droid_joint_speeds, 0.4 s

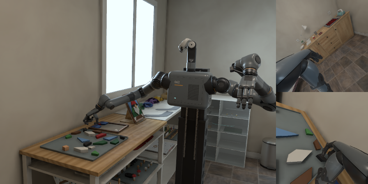R joints -44 49 28 106 32 -55 52, 273 -696 65, -1 1 -100, 52 -85 -1, 23, tips 17 19 107, 26 74 109, 6 43 75, -13 40 67. L joints 11 73 23 129 74 -97 34, 479 371 397, 0 0 -100, -100 0 0, 96, tips 17 13 122, 29 -106 123, 6 -107 125, -18 -107 121. Torso joints 705. Base. Camera 1663 438 603, -87 -46 -15, -47 88 3

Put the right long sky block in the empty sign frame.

[0.39, 0.45, -0.41, -0.25, 0.52, 0.37, -0.69, 0.76, 0.000, 0.000, 0.000, 0.000, 0.000, 0.000, 0.000, 0.000, 0.000, 0.000, 0.000, 0.000, 0.00, 0.00, 0.00, 0.00, 0.00, 0.00, 0.00, 0.00, 0.000, 0.000, 0.000, 0.000, 0.000, 0.000, 0.000, 0.000, 0.000, 0.000, 0.000, 0.000, 0.000, 0.000, 0.000, 0.000]
